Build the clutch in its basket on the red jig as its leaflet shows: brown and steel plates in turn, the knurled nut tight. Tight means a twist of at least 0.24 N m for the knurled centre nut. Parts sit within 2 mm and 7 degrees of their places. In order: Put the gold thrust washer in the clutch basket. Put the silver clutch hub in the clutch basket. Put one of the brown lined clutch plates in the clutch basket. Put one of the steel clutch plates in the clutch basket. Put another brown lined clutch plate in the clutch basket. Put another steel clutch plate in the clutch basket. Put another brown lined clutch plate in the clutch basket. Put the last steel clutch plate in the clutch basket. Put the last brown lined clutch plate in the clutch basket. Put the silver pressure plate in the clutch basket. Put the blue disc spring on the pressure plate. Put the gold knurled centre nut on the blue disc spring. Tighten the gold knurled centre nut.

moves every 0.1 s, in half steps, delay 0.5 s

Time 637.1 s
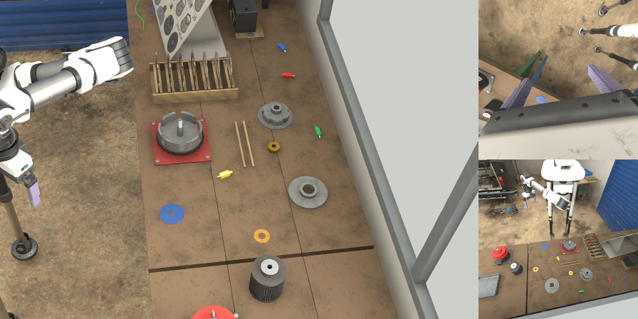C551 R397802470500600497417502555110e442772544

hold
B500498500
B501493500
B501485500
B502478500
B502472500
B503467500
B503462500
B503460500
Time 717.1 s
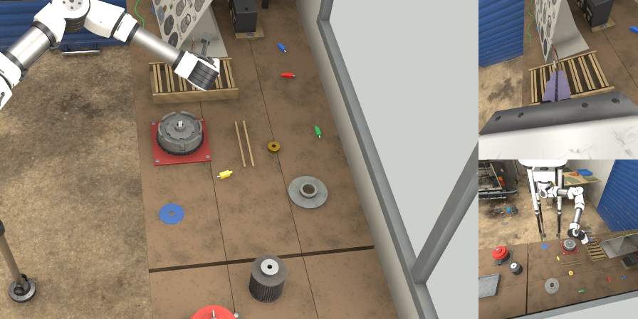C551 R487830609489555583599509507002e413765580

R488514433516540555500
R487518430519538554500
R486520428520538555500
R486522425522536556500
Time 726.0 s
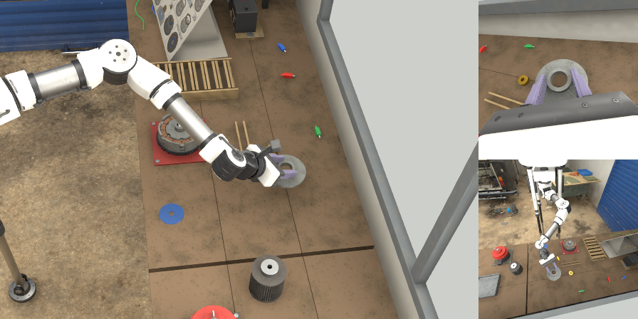C551 R551844529568557547558498418047e443779552

R377488542502466501500
R377494545500468500500e461472532
R383500546500472500500e459458528
R394504549500476500500e458472529
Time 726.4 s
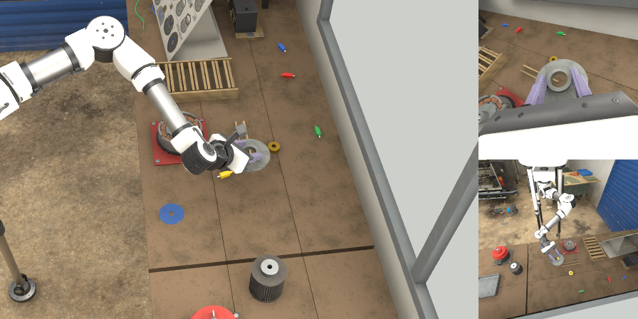C551 R526837535555557561575498434047e436771561

R418508546501482503500e460486531
R444510536501488503500
R471508521
R490504508500498500500
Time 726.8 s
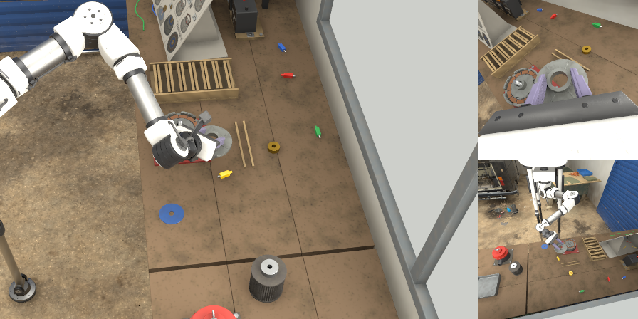C551 R497834545539557573589498454047e426765570

hold
hold
R499502523
R498504549
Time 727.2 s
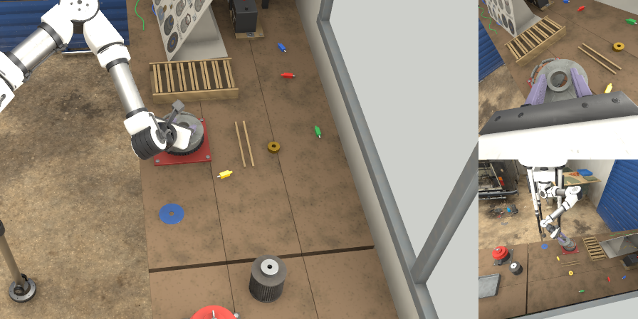C551 R483836553530557576593499464047e420763575

R495508560500498500500
R497514551
R499526530
R500534514
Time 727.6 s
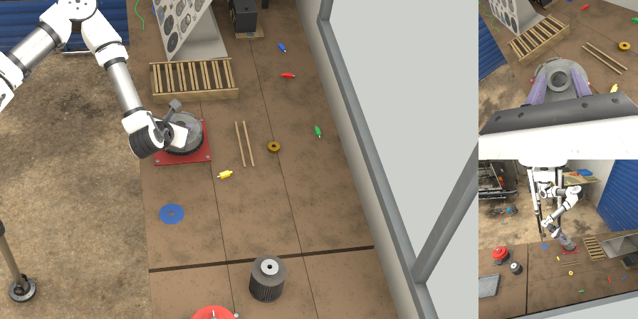C551 R481836554530557577594499465047e419763575

R501536503
R500536500
R499530497
R498524499
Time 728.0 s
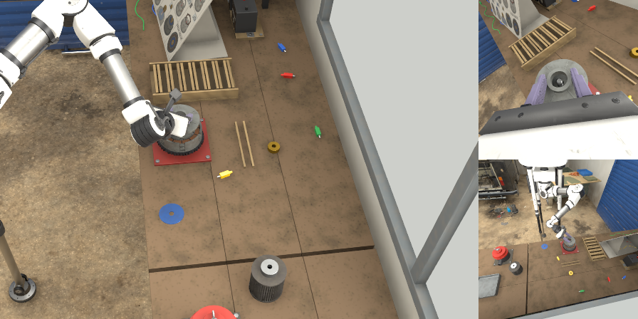C551 R481839565529557577594499466047e413763579

hold
R500504500
hold
hold
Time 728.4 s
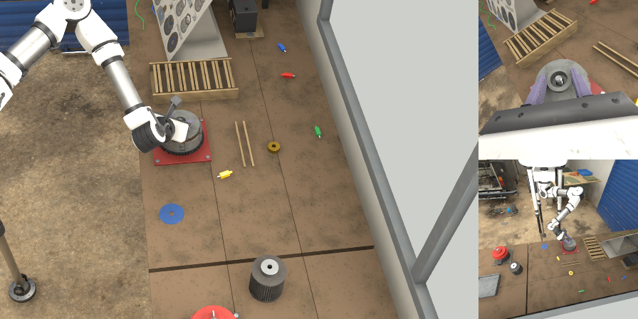C551 R481847566529557577594499466047e414768580

R500500500500500500510
hold
hold
hold
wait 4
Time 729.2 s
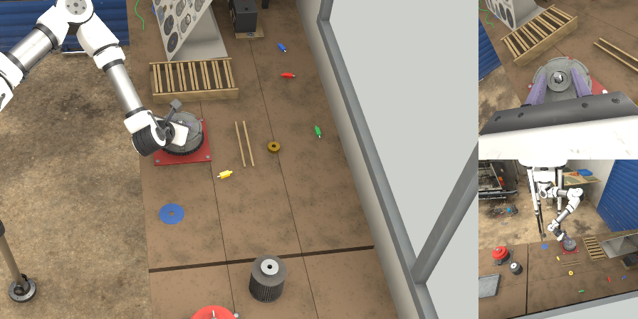C551 R481849566529557577594499466047e415769580

R498476492500502500500
R497452476500506500535
R492444441498514499500
R487452409497522501500
R486470386499526502500e535480470
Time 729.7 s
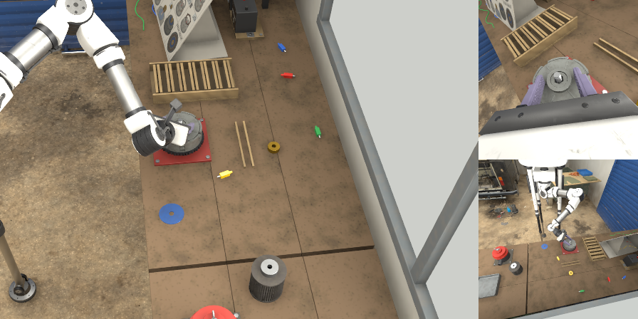C551 R481849566529557577594499466057e415769580

R484490378499528502500e552494460
R484510375499528502500
R484524375499528502500e571520447
R487536377501528503500e580506426
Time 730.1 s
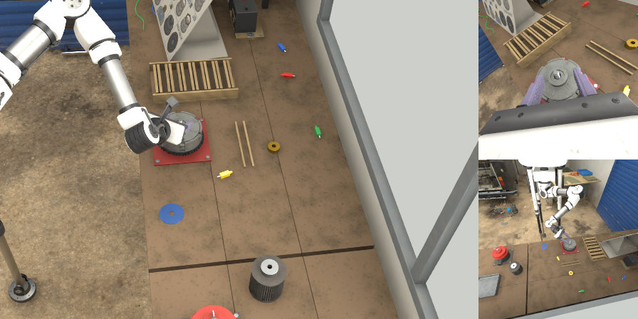C551 R479840557535557574591498459059e414765579

R492544381501528503500e579514416
R496554388499526502500e570536422
R499560402498522503500e557554430
R504558430499516502500e542548446
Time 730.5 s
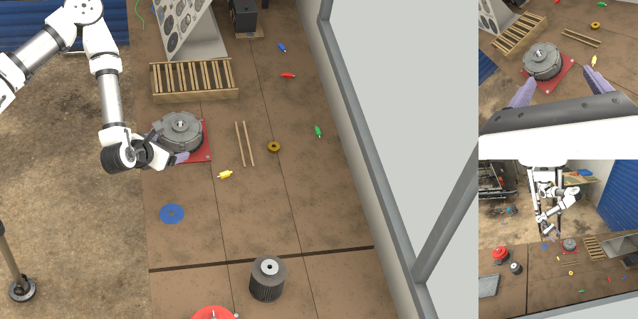C551 R476839532548558565581499441092e423763572

R507548458499510502500e525536464
R505526482
R502510494
hold
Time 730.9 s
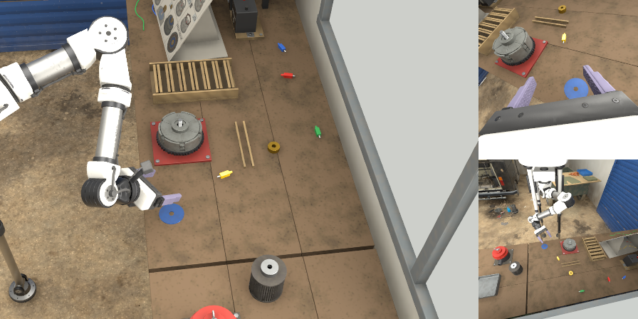C551 R474850505560560554567500426092e442771552

hold
R507518507498500499488
R513538516
R516544519
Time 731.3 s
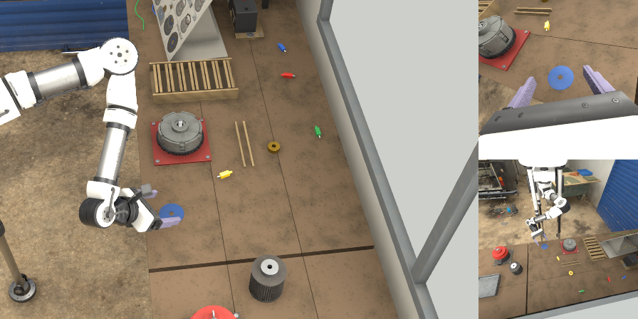C551 R475857500562560551564500423092e446776547

R514538515
R510528510
R505520506
R503510502
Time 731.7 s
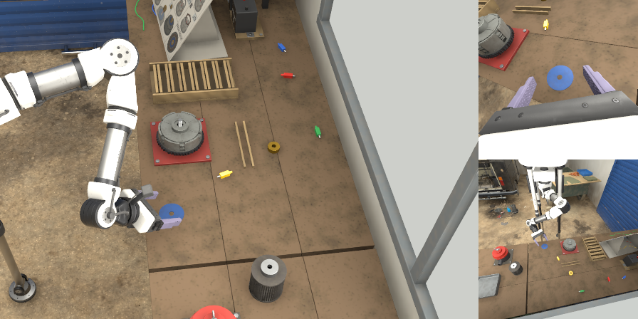C551 R476859501562560551564499423092e446777547

R503510502499500502481
hold
hold
hold
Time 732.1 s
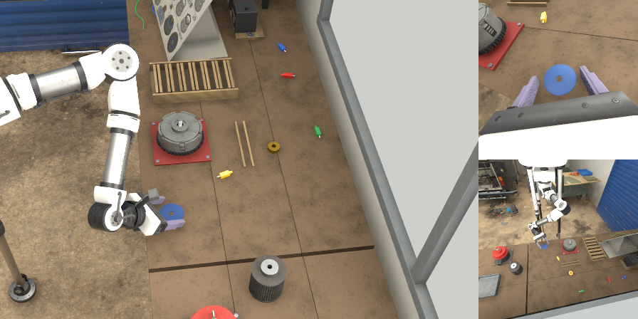C551 R479866503562560550564499423080e445781548

hold
R503510502499500502496
hold
hold
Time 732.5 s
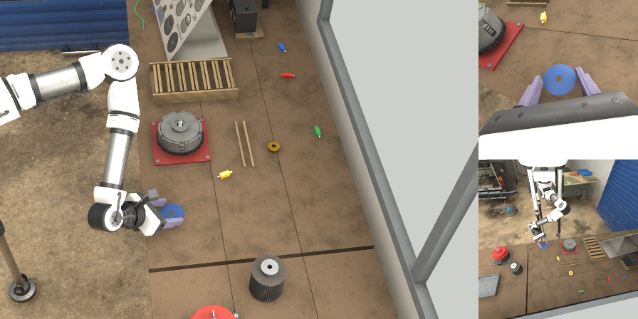C551 R479866503562560550564499423065e445781548

R501484506
R504456512499498502500
R502426536500494500500
R501412559500492500500e456420550
R501414583500490500500
R503426599500486500500
R500440609500484500500
R501448615500484500500e409464573
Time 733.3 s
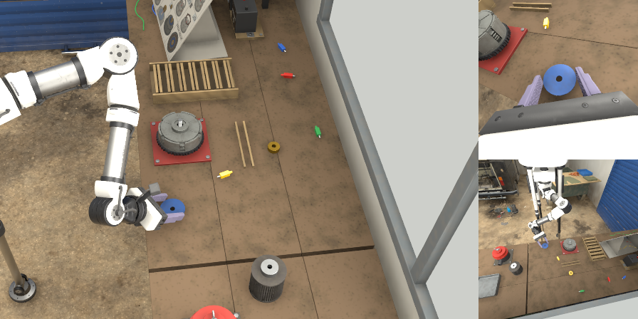C551 R479858506561561551565499424065e442775552

R501460619500484500500e404484573
R501472622501484498500
R502488620501486498500e419506551
R504502612500488500500e424524550
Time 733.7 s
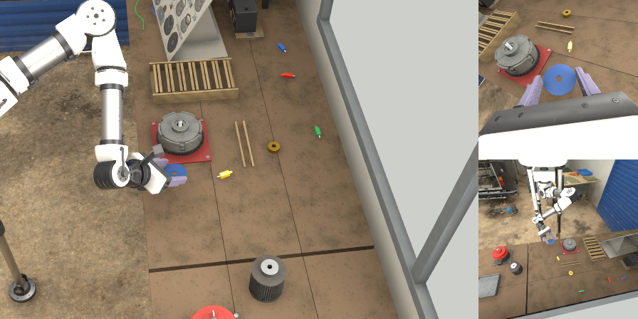C551 R480842526556561556571499430065e427759567

R502518586500492500500
R499526558
R501518527
R499506509500498500500
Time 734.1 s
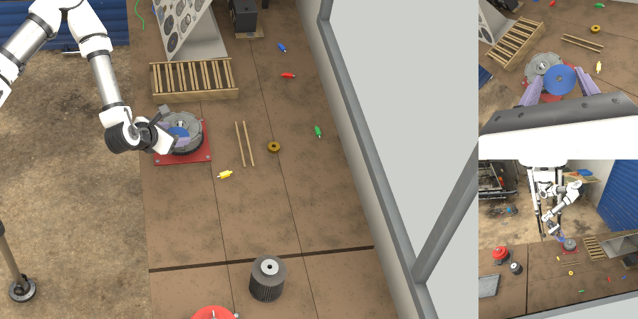C551 R480836551550560562579499438065e408756580

R500500500
hold
hold
hold
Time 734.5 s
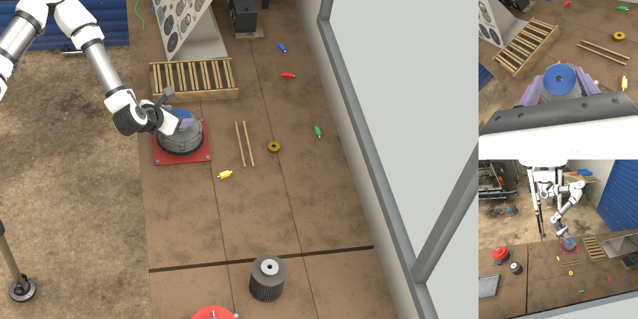C551 R480840565547560564581499441065e401760585

R501516498
R503530499
R502532501
R500524500
R498512499
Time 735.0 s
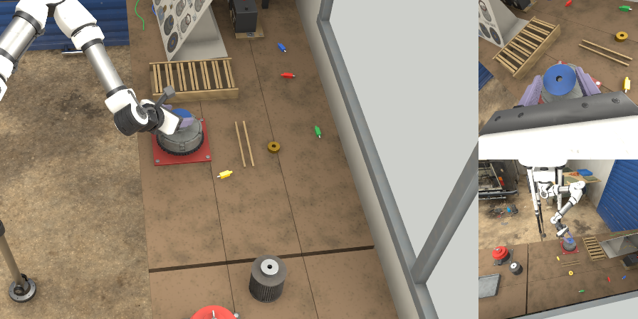C551 R480840565547561564581499442065e401761585

hold
R500502500
hold
R500500500500500500510
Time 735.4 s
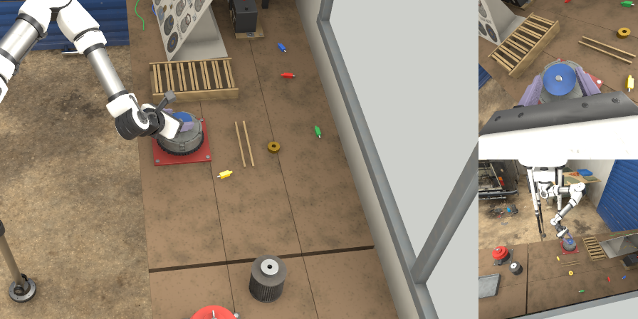C551 R481845565547561564581499442065e402764586

hold
hold
hold
hold
hold
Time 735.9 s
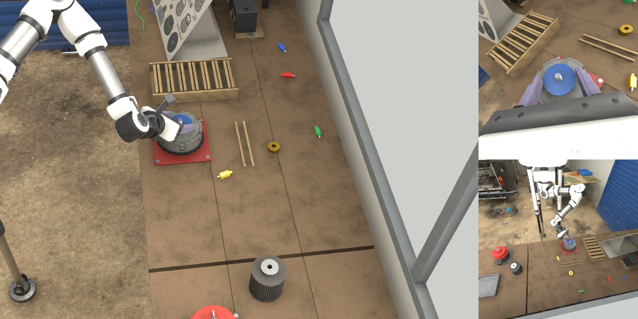C551 R481846565547561564581499442065e403765586

R500480500
R500460500
R500452500
R501460503e488468497
R502478501
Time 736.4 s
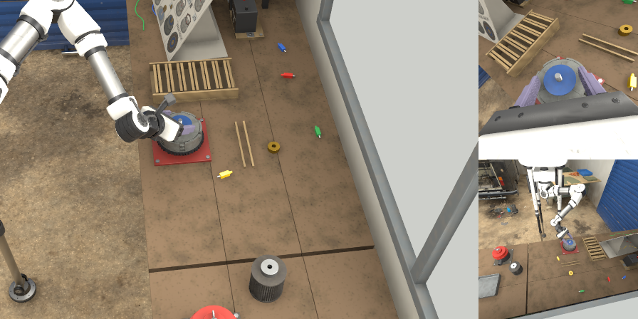C551 R481846565547561564581499442075e403765586

R500492500
hold
R500500500
B501501500
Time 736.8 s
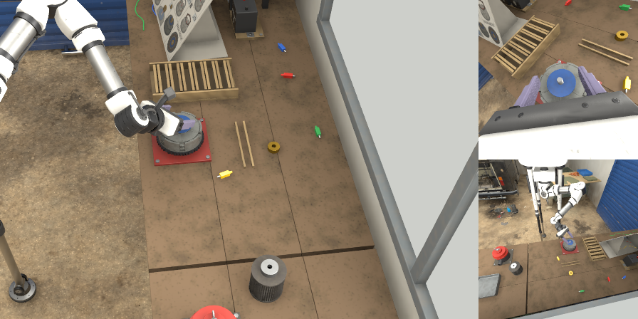C551 R481840565547561564581499442075e401761586

B509502500
B523505500
B538508500
B549511500
B554512500
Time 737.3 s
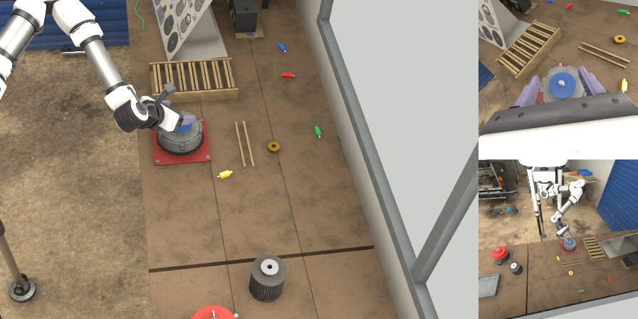C551 R481837565547561564581499442075e400759585

B552511499
B544509499
B530506500
B514503500
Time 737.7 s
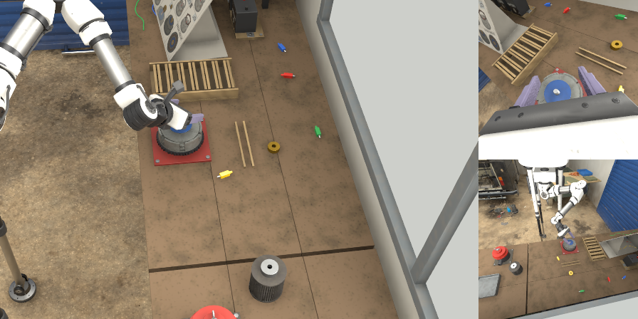C551 R492837567547560564581499442075e414759589

hold
hold
hold
hold
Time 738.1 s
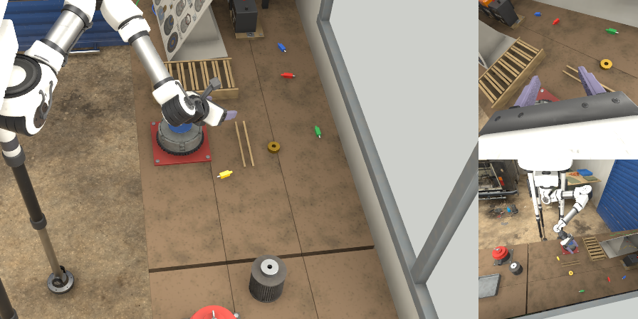C551 R511837572547561564581499442075e430759592

hold
hold
R512504496491492506485
R530510492479482512500
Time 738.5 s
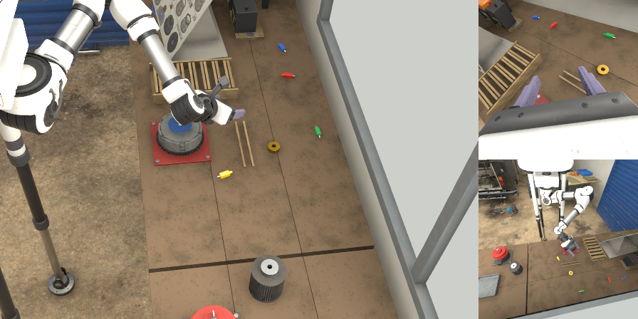C551 R514837572547561564581499442075e433759593

R546516486468470519500
R556520482458464522500
R561524479451460522500
R564526478449460518500
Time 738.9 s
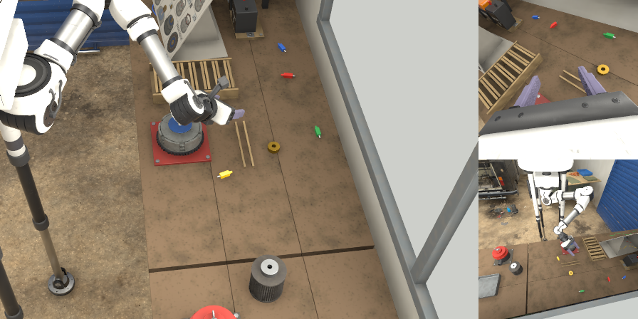C551 R514837572546561564582499442075e434759593

R565532476447460514500
R566538478447460510500
R565544479449462507500
R560546483456466501500
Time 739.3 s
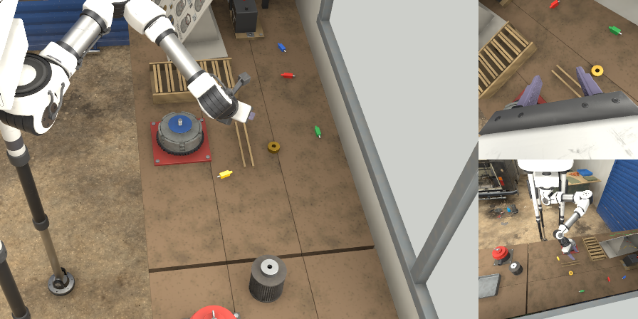C551 R524841569523581553593499462060e445767589

R545544487468476497500
R529540493482486498500
R516524499491494499500
R506510499
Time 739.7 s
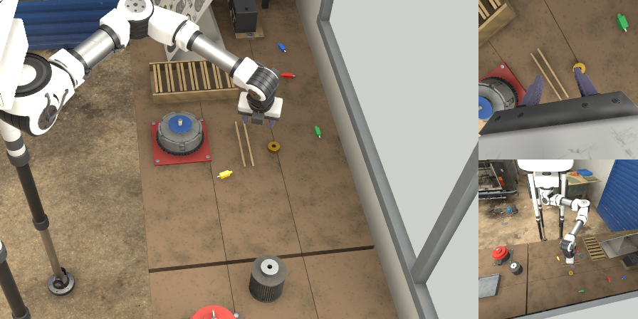C551 R536846565503597526599500487060e453777585

hold
hold
hold
hold
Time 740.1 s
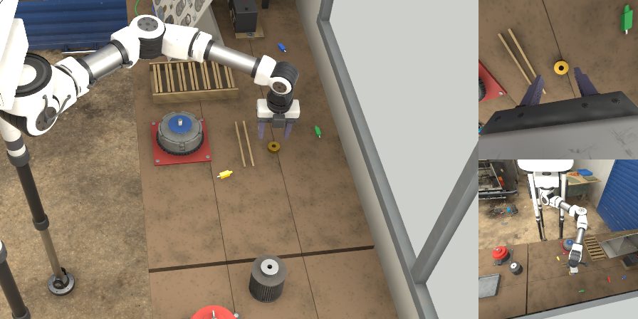C551 R546856562499600500600501506060e460789580

R501524498500500500488
R501548498498500499500
R501554498
R500542500
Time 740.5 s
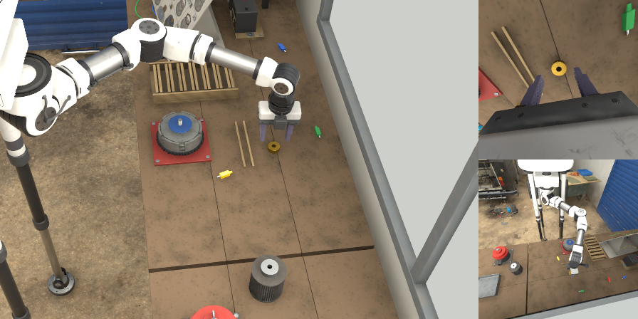C551 R547857562500600500600500507060e460789580

R500522500
hold
hold
R500500500500500500473
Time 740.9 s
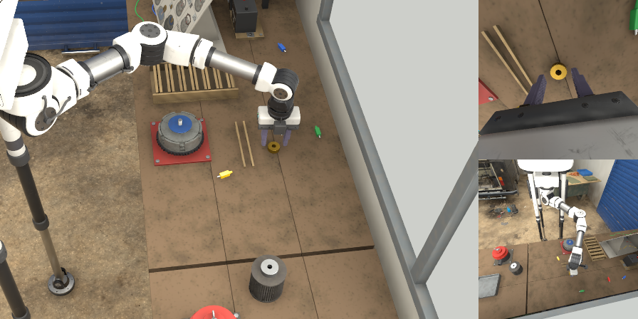C551 R547864562500600499600500507048e460793579

hold
hold
hold
hold
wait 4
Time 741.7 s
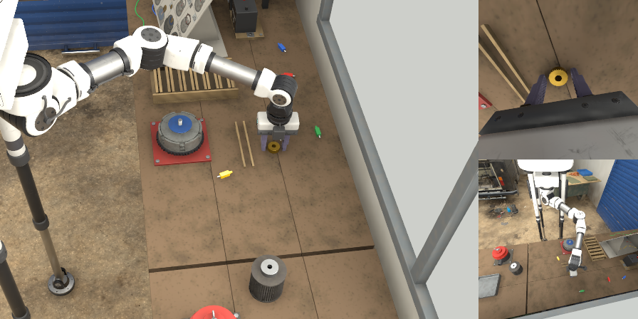C551 R547867561500600499600500507048e460794579

hold
R494472501500498500500
R483442500500494500500
R456420504500484500500
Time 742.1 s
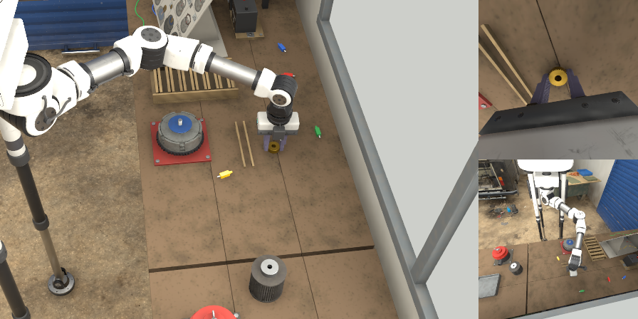C551 R547867561500600499600500507033e460794579

R427414504500474500500
R406420503500466500500
R391432503499462502500
R383444505497458501500
R377454506497458501500
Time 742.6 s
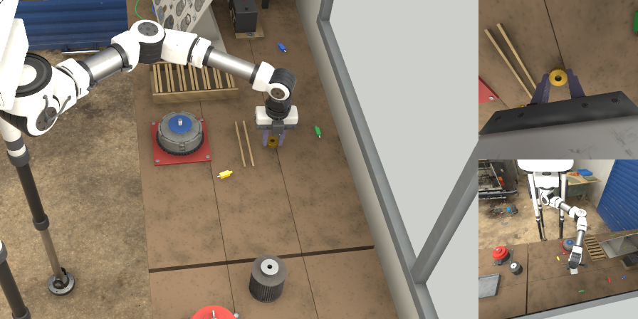C551 R543857562500600499599500512033e456789583

R375466506499458502500e392484537
R373480505499460502500
R376492505499464502500
R383502505499470502500
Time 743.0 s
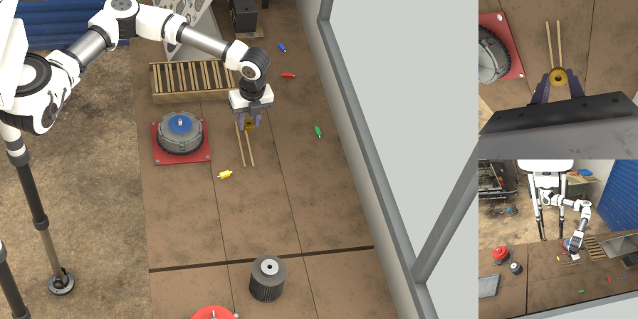C551 R524844563501600500594499534033e442781592

R408512503499478502500
R436518502499488502500
R467514502499494502500
hold
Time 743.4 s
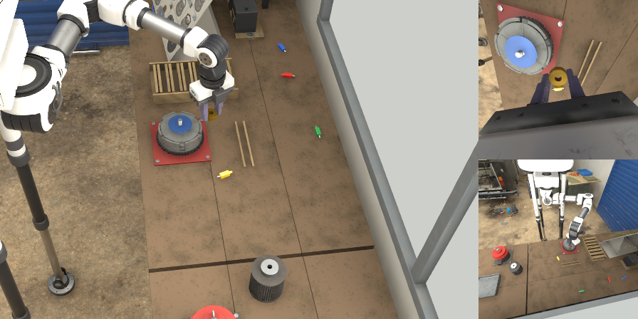C551 R495838564502600500578499562033e413777602

hold
R500500500
R500502500
R499512497
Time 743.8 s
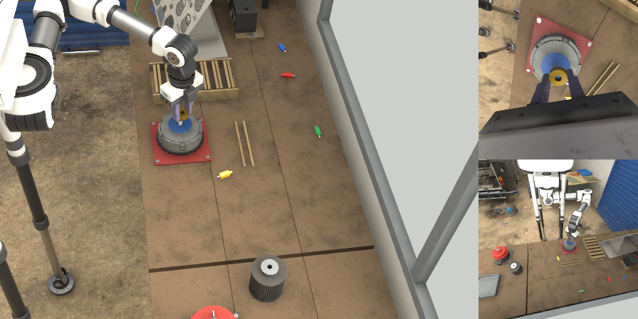C551 R481840565501600500571499570033e400777603

R501524496
R501526496
R501518498
R500508500
hold
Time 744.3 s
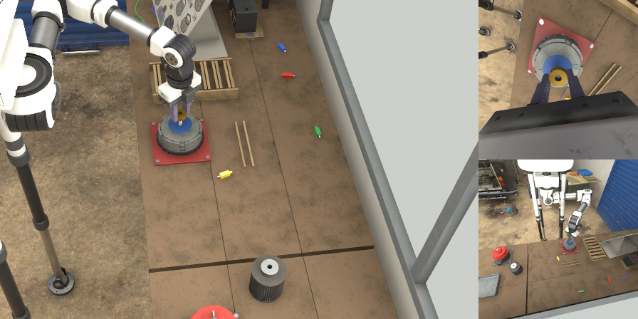C551 R480841565501600500571500570033e399777603

hold
hold
hold
hold
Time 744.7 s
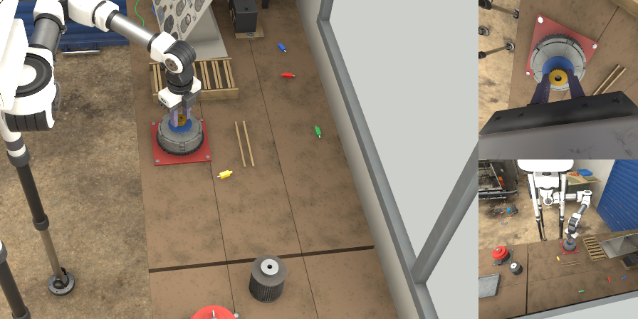C551 R480845564501600500571500571033e399779603

R499500497
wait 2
R499500497500532500500
R499500497500566500500e503506499
R499500497500596500500
R499500497500612500500
R499500497500620500500
R499500497500622500500e500504500
R499500497500624500500
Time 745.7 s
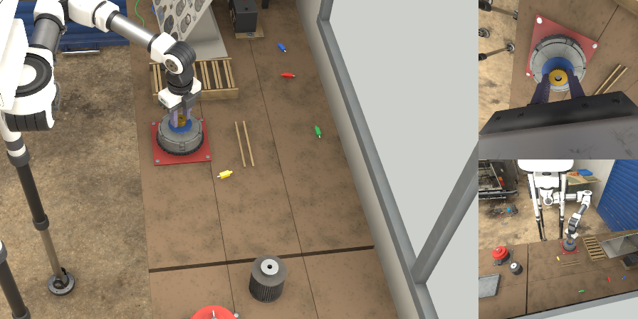C551 R480846564501600500576500565033e399779603

R499500497500624500500
R501500498500622500500
R501500498500622500500
R501500498500624500500e503504499
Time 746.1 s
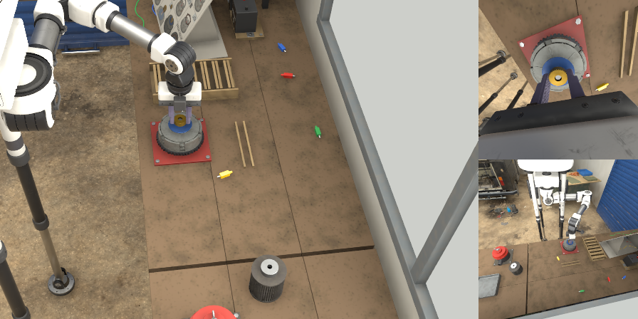C551 R480846564501600500600499495033e399779603

R501500498500624500500
R501500498500622500500
R501500496500622500500
R501500496500622500500
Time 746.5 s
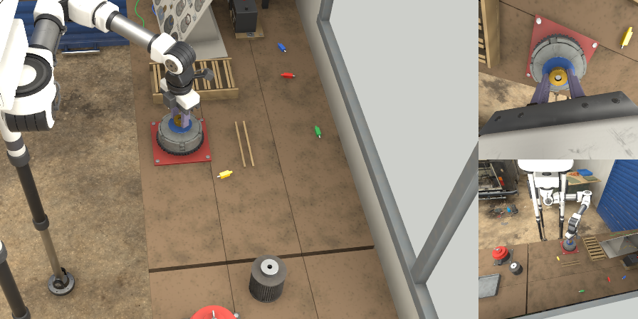C551 R480846564501600500560499420033e399780603

R501500496500624500500
R501500496500624500500
R501500496498622499500e500508500
R501500496498622499500
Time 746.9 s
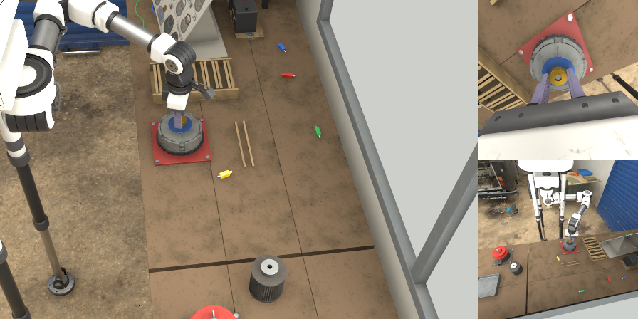C551 R480846564501600500476500403033e399780603

R501500496500624500500
R501500496500624500500
R501500496498622499500e497504501
R501500496498622499500
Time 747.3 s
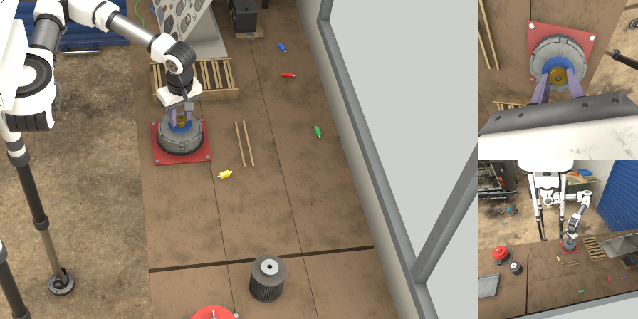C551 R480846564501600500410501457033e400779603

R501500496500622500500
R499500497500624500500e497504501
R499500497500620500510
R499500497500606500500
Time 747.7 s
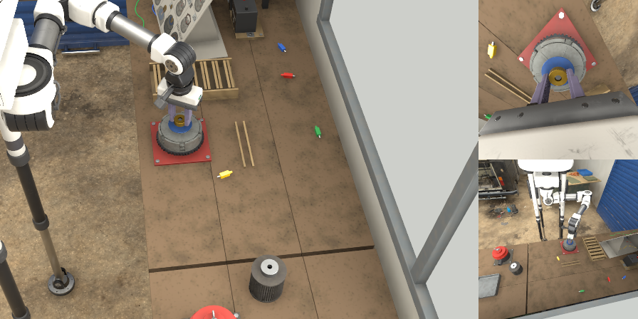C551 R480846564501600500414501552033e399780603

R499500497500586500500
R499500497500550500500
R499500497500514500500
R500500500500472500500
